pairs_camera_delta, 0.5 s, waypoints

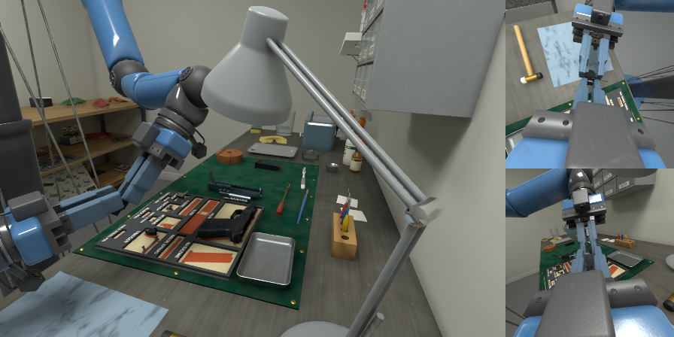R -228 49 440, 71 -34 62, 71 27 -65, 19. L -206 42 464, -50 85 -17, -70 -28 65, 11. Base. Camera 374, 5 -94 -34

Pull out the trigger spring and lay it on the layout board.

R: position x=+0 y=-1 z=+0 rotation rx=+0.0 ry=+0.0 rz=-0.1 grip=-19 | L: grip=-3 | base forward=+0 left=-1 turn_left=+0.0
